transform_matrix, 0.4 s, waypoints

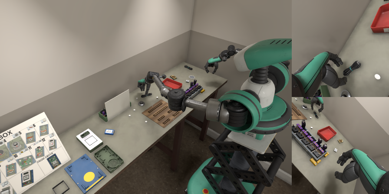R 461 -332 144, -1 0 -100, 97 26 -1, 25, tips 14 27 124, 24 67 125, 7 67 126, -10 40 66, -22 39 59. L 738 120 50, 6 17 -98, -93 36 1, 43, tips 15 -18 124, 24 -75 125, 7 -76 125, -10 -40 66, -21 -40 59. Base. Camera -127 985 964, 55 -56 -62, -72 -70 0
right matrix: -0.260 0.966 -0.006 0.461 0.966 0.260 -0.003 -0.332 -0.001 -0.007 -1.000 0.144; gripper: 0.025; thumb: 0.014 0.027 0.124; index: 0.024 0.067 0.125; middle: 0.007 0.067 0.126; ring: -0.010 0.040 0.066; little: -0.022 0.039 0.059
left matrix: -0.354 -0.934 0.056 0.738 -0.919 0.358 0.167 0.120 -0.176 0.007 -0.984 0.050; gripper: 0.043; thumb: 0.015 -0.018 0.124; index: 0.024 -0.075 0.125; middle: 0.007 -0.076 0.125; ring: -0.010 -0.040 0.066; little: -0.021 -0.040 0.059
base: 0.000 0.000 0.000

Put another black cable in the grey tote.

right matrix: -0.260 0.966 -0.007 0.461 0.966 0.260 -0.003 -0.332 -0.001 -0.007 -1.000 0.144; thumb: 0.015 0.026 0.124; little: -0.021 0.039 0.059
left matrix: -0.352 -0.934 0.061 0.739 -0.920 0.358 0.162 0.119 -0.173 0.001 -0.985 0.015
